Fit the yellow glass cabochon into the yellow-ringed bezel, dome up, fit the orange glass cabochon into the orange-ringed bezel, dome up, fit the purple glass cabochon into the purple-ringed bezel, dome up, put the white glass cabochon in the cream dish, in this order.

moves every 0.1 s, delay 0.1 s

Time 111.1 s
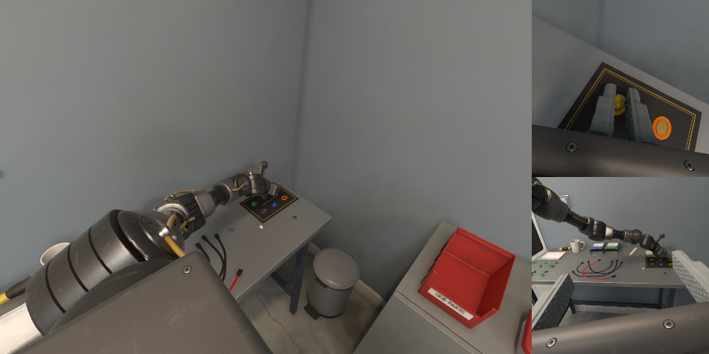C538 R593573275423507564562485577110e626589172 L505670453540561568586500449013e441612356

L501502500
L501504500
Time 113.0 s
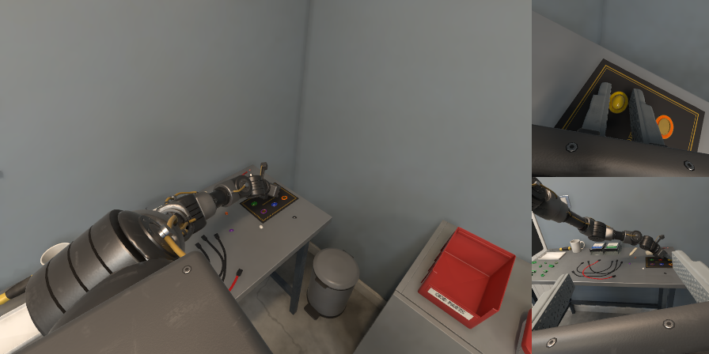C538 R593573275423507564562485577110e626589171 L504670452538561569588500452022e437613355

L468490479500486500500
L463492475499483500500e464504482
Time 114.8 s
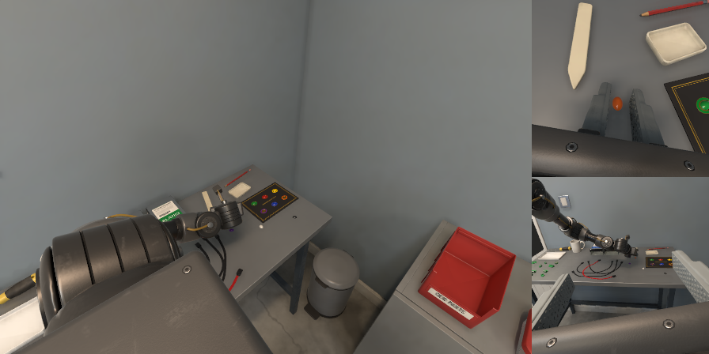C538 R593573275423507564562485577110e626588172 L455669419480563575596499526022e404612336

hold
L500501500500500500496
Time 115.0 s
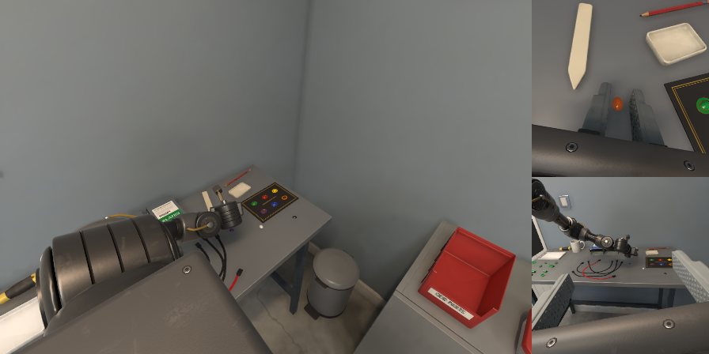C538 R593573275423507564562485577110e626588172 L454669419480563575596499526022e404612336

L501503501500504500500
L501506503500507500500
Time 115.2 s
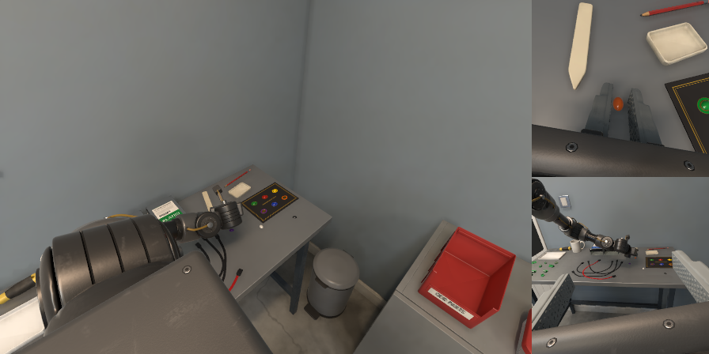C538 R593573275423507564562485577110e626588172 L455669419481563576597499524018e404612336

L500507502500505500500
L500507501500502500500
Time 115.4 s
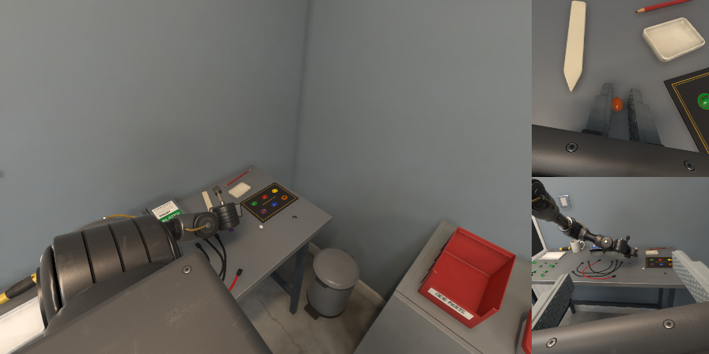C538 R593573275423507564562485577110e626588172 L455671420484563576598500521018e403612336

L500507500
L500506500
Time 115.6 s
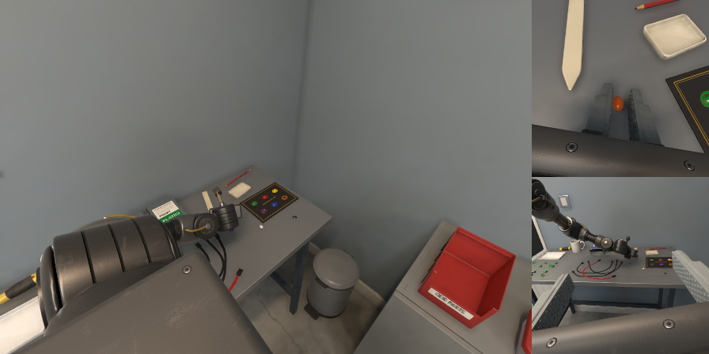C538 R593573275423507564562485577110e626588172 L455673420485563576598500520018e404612336

L500504499
hold
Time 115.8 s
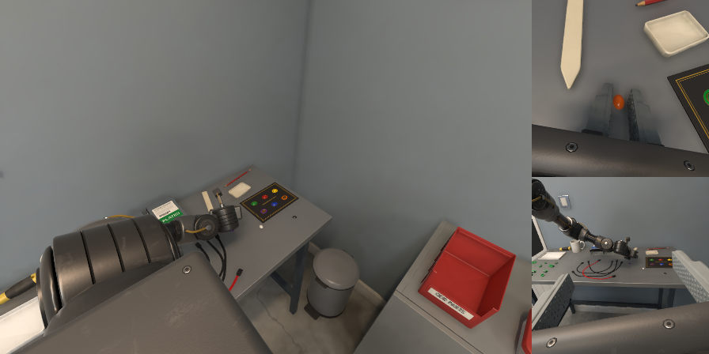C538 R593573275423507564562485577110e626588172 L455673420485563577598499520018e404612336

hold
L500502500
hold
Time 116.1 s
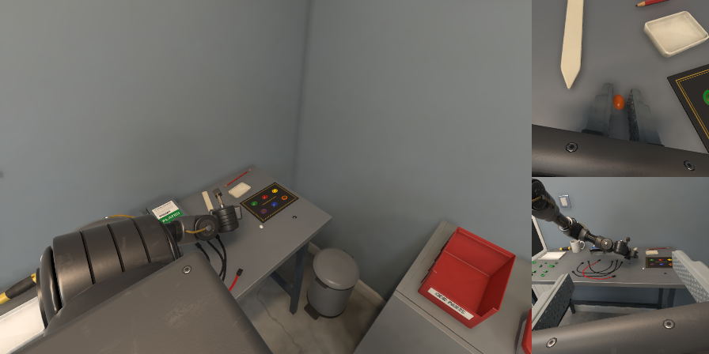C538 R593573275423507564562485577110e626588172 L455673420485562577598499520019e404612336

hold
L500502500499500500497
hold
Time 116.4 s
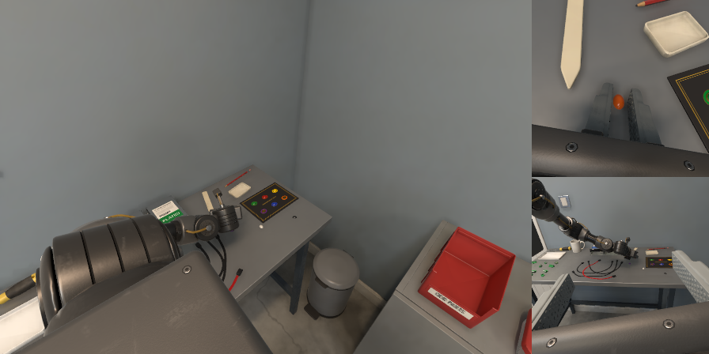C538 R593573275423507564562485577110e626588172 L455673420485563576598500520019e404612336

L500502500500500500500
hold
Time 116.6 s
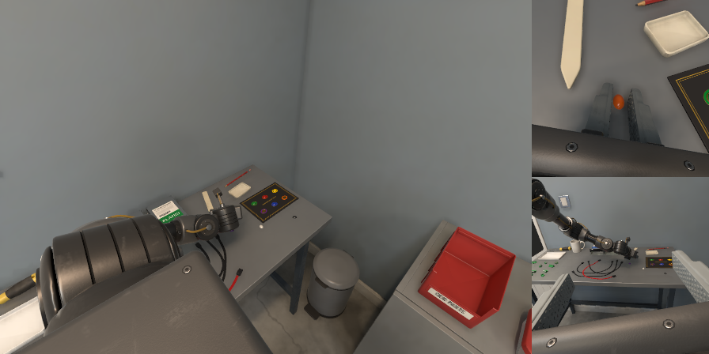C538 R593573275423507564562485577110e626588172 L455673420484563576598500520016e404612336

L501502500500500500497
hold
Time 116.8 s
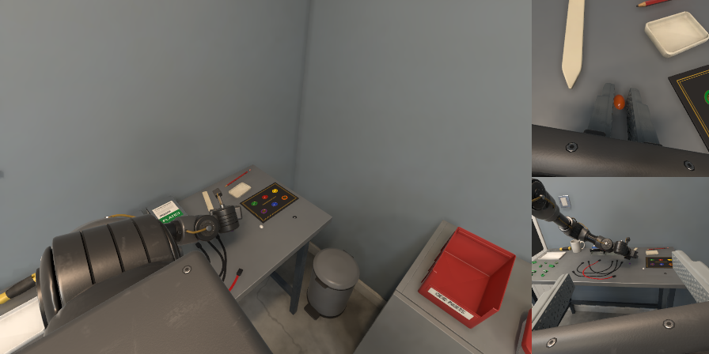C538 R593573275423507564562485577110e626588172 L455673420484562577598500520013e404612336

L501502500499501500497
hold
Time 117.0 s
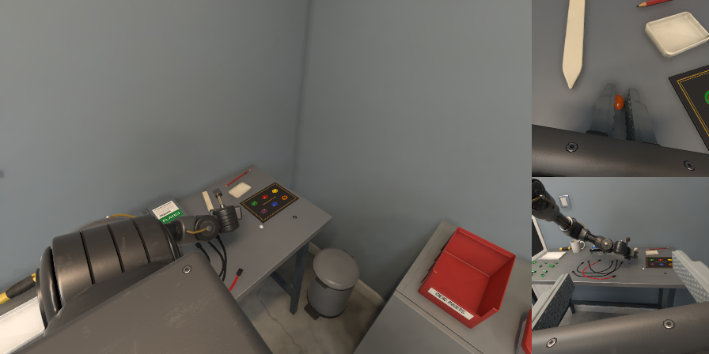C538 R593573275423507564562485577110e626588172 L455673420484562577598500520012e404612336

hold
L501502500500500499496
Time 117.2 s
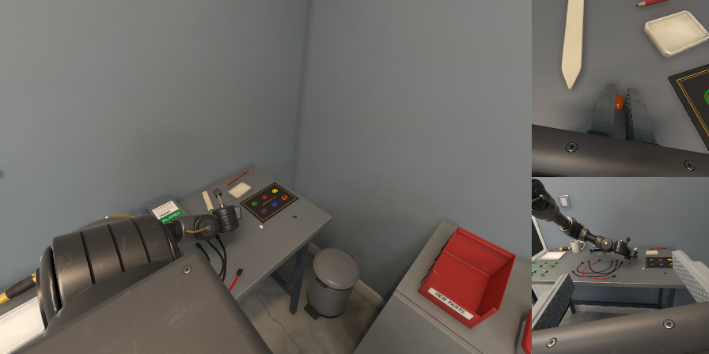C538 R593573275423507564562485577110e626588172 L455673420485563577598500520012e404612336

L501502500500500500509
hold
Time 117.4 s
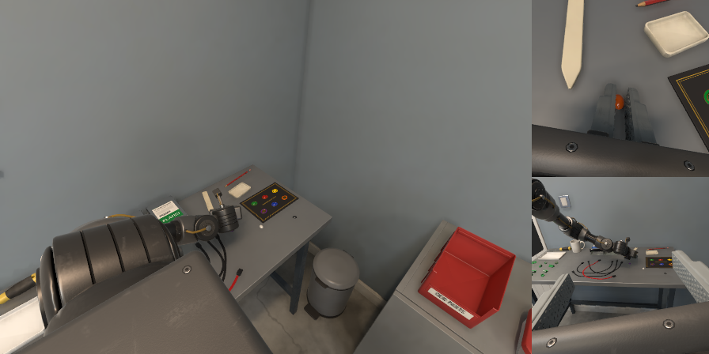C538 R593573275423507564562485577110e626588172 L455673420485562577598500520012e404612336

hold
hold
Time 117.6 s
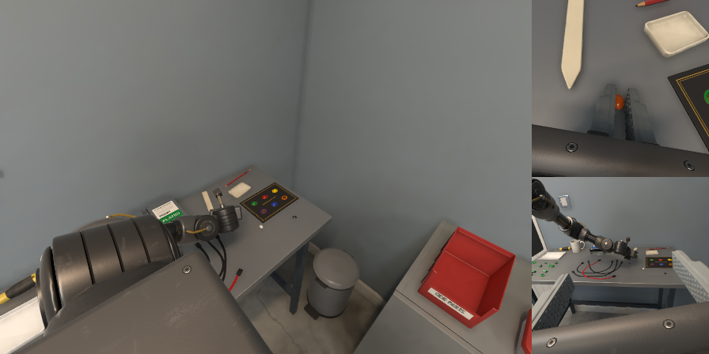C538 R593573275423507564562485577110e626588172 L455673420484562577598500520012e404612337

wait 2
L503498501499502499500
L507493502499504499500
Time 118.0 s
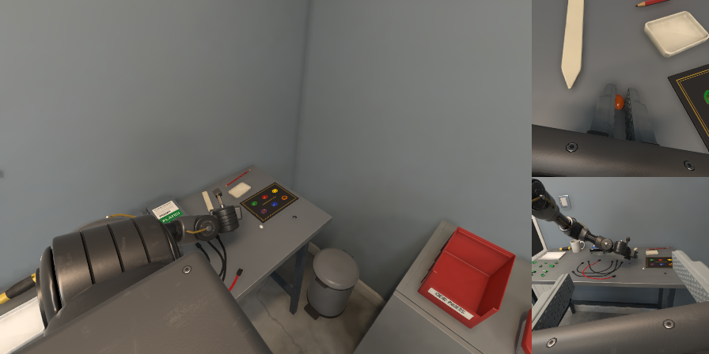C538 R593573275423507564562485577110e626588172 L455673420485562577598500519013e404612336

L513490505500508500500
L520489507500512500500
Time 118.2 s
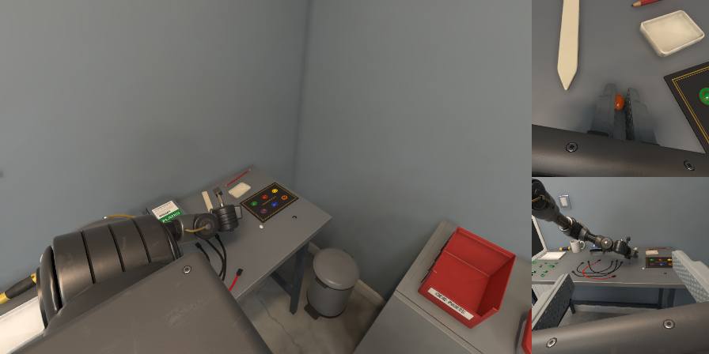C538 R593573275423507564562485577110e626588171 L457672421488563577599500516013e403611336

L526490509500516500500
L529492510500518500500
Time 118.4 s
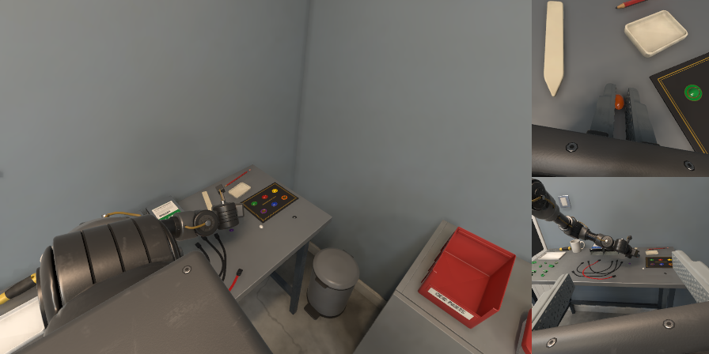C538 R593573275423507564562485577110e626588172 L462669423496563578600500506013e404610338

L531495511500519500500e505496508
L532495512500520500500e507496509
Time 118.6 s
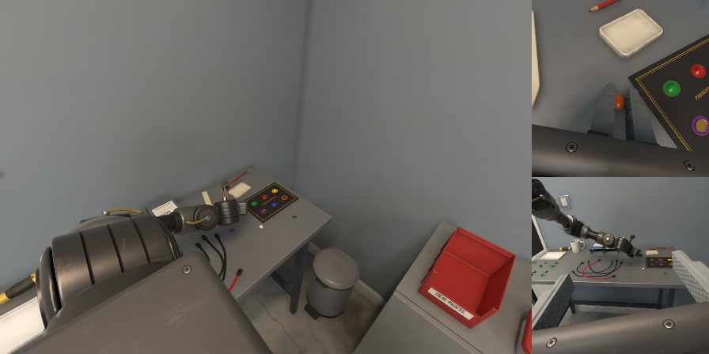C538 R593573275423507564562485577110e626588172 L466668424503563578600500496013e404609339

L531496511500520499500
L531496511500520499500
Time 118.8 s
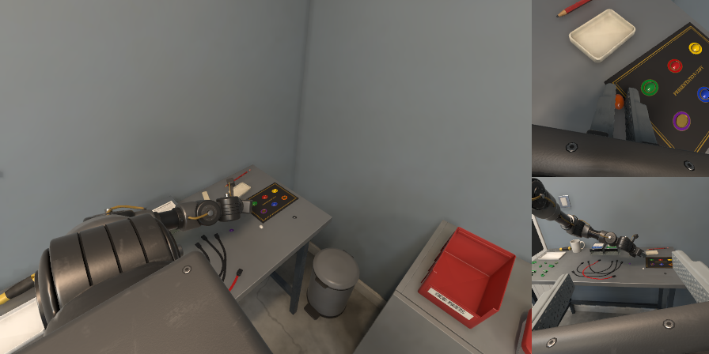C538 R593573275423507564562485577110e626589172 L475667427517563576598500478013e406608342

L531498510500519500500
L531498510500519500500
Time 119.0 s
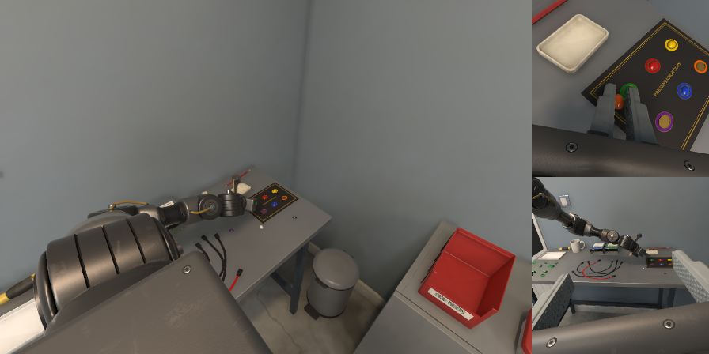C538 R593573275423507564562485577110e626589172 L481667429528563573594500465013e409607345

L531498510500520500500
L531499511500520500500
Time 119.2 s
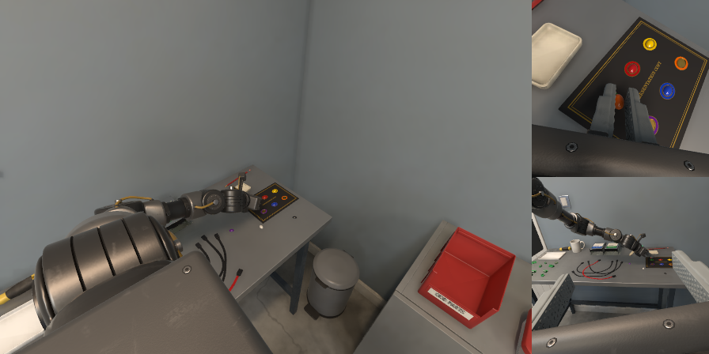C538 R593573275423507564562485577110e626589172 L488666431537562569588500452013e412606348

L531500510500519500500
L531500510499519499500
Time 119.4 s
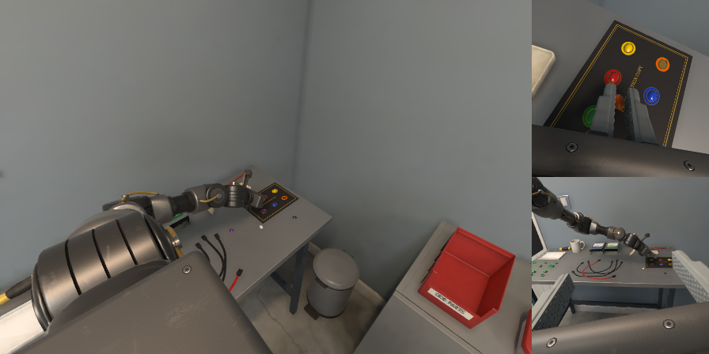C538 R593573275423507564562485577110e626589172 L494666434547562563580501440012e417606351

L531500510499519500500
L531501510500519500500
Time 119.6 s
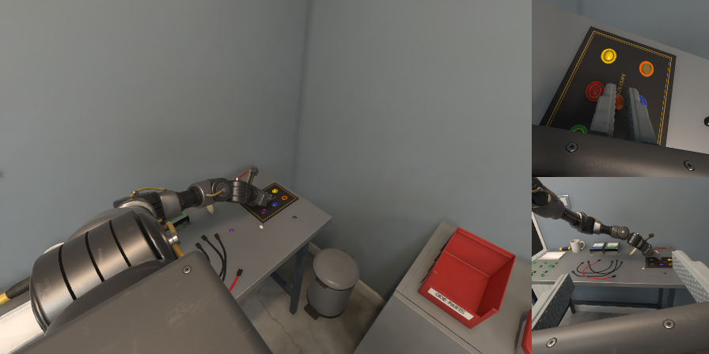C538 R593573275423507564562485577110e626589172 L501667436555563555571500429012e423605355

L529502510500518500500
L526503508500516500500
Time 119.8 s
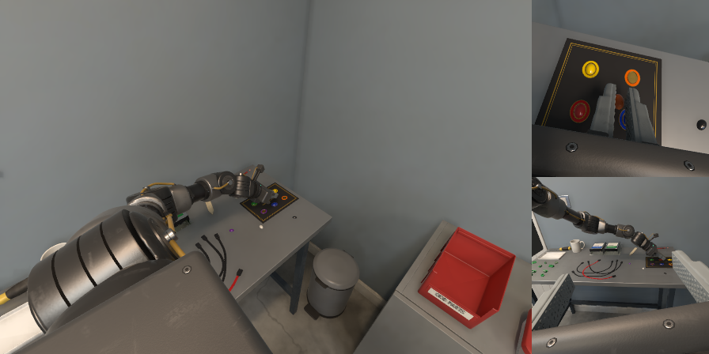C538 R593573275423507564562485577110e626589172 L507667438562562547560500420012e430605358

L521503507500513500500
L516503505500510500500
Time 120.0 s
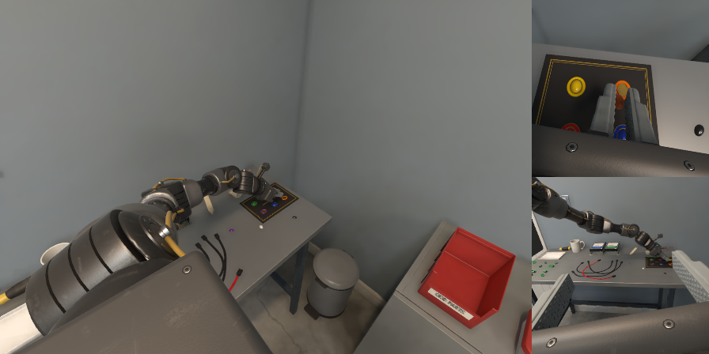C538 R593573275423507564562485577110e626589171 L513668440567562540551500414012e438603361

L511504503500507500500
L507504502500504501500
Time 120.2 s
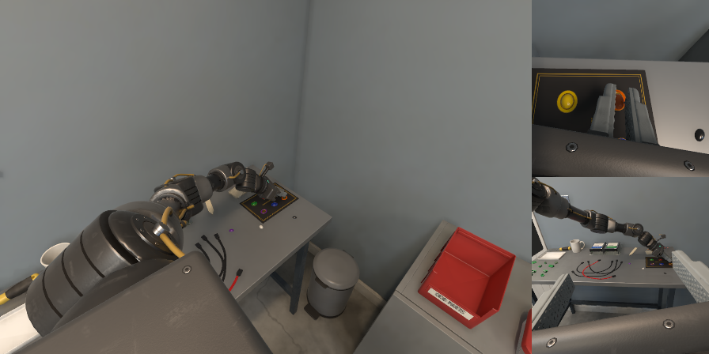C538 R593573275423507564562485577110e626589171 L516668441570562535545500411012e444602363

L503503501500502501500
hold
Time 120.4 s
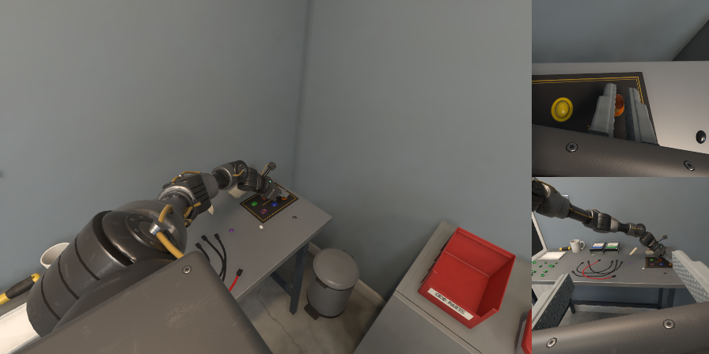C538 R593573275423507564562485577110e626589171 L517669441570563534543500410012e446601364

hold
hold
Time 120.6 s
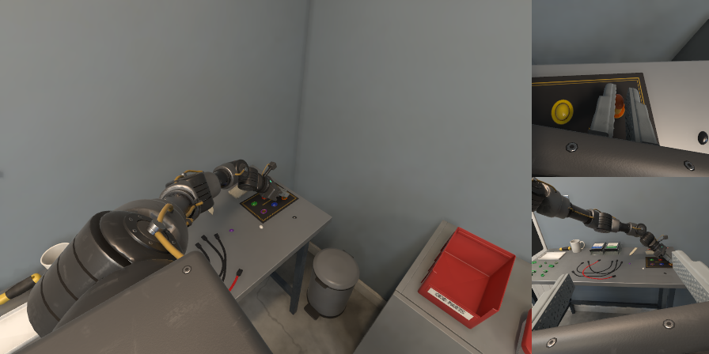C538 R593573275423507564562485577110e626589172 L517670441570563533543500410012e446601364

L499502500
L498505500
L499506500
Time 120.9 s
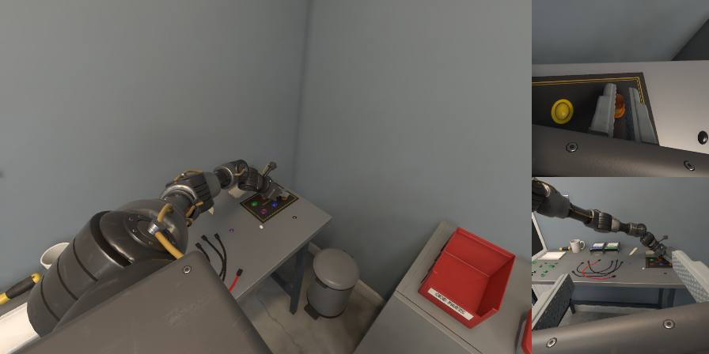C538 R593573275423507564562485577110e626589172 L517670441570563533543500410012e447601364

L500505500
L500503500
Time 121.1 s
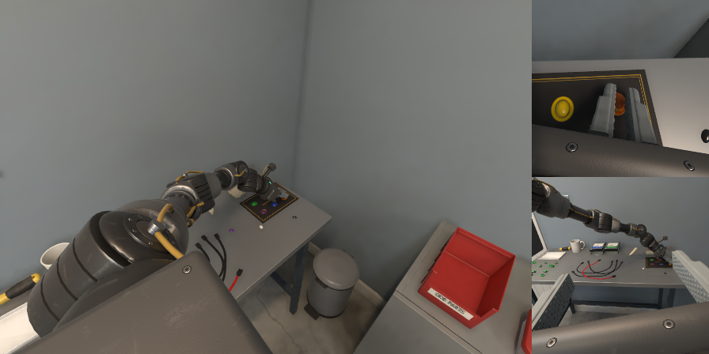C538 R593573275423507564562485577110e626589172 L516671441570563533543500410012e448602364

L499502500
L500501500
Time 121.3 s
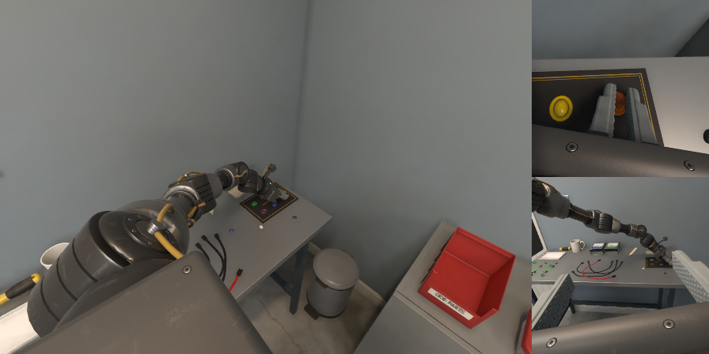C538 R593573275423507564562485577110e626589172 L516672441570563533543500410012e448602364

L500501500
hold
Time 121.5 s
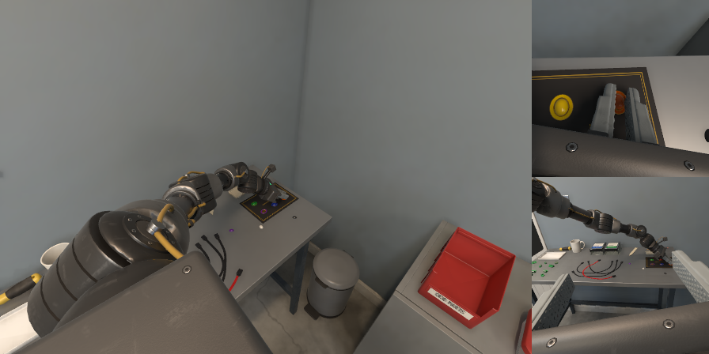C538 R593573275423507564562485577110e626589172 L516672441570563533543500410012e448602364

hold
L500500500500500500510
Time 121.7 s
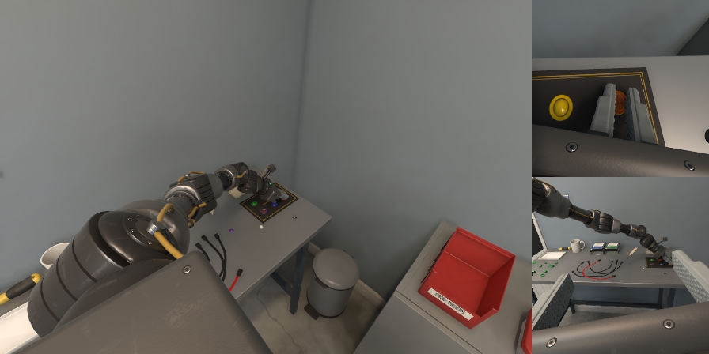C538 R593573275423507564562485577110e626589172 L516672441570563533543500410012e448602364

hold
hold
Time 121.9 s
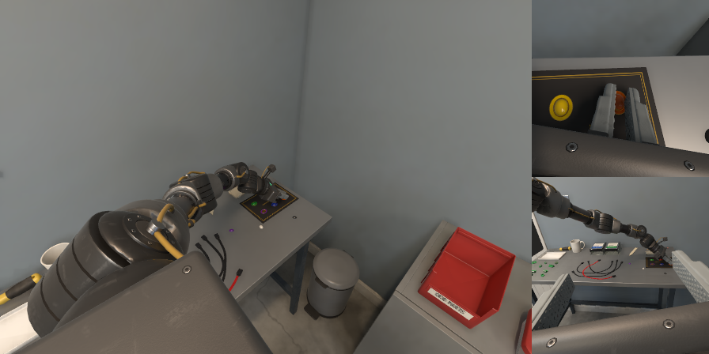C538 R593573275423507564562485577110e626589172 L516673441570563533543500410022e448602364

hold
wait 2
L498496498
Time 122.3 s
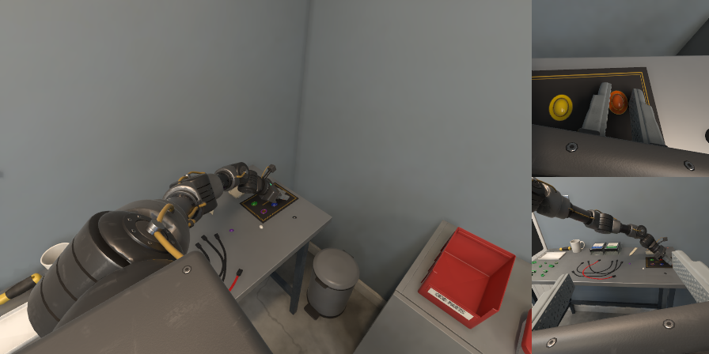C538 R593573275423507564562485577110e626589172 L516673441570563533543500410022e448602364

L494492495
L485489488
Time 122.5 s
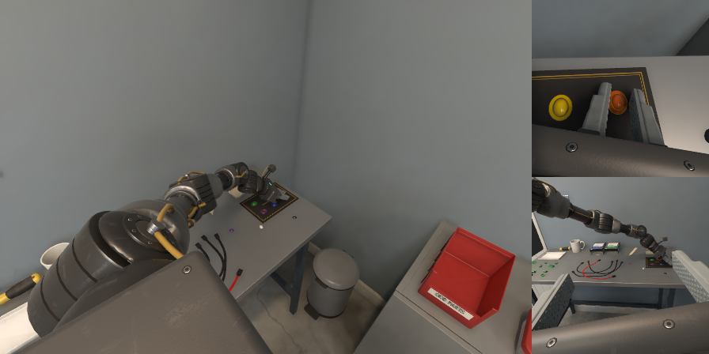C538 R593573275423507564562485577110e626589171 L516671441570563533543500410022e445602363

L476488480500501500500
L466489472500502500500e444499484
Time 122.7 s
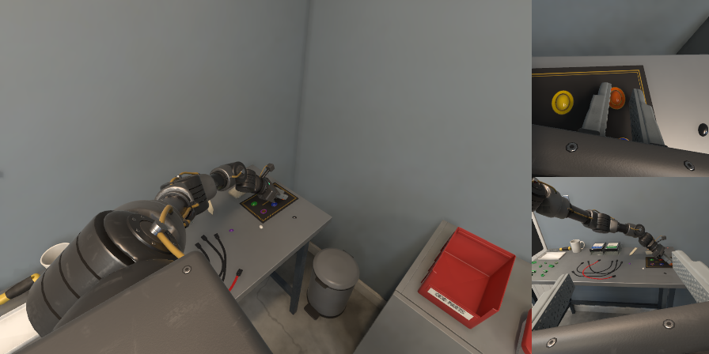C538 R593573275423507564562485577110e626589171 L512669438570563533543500410022e435602361

L461492467500503500500
L460494465500503500500
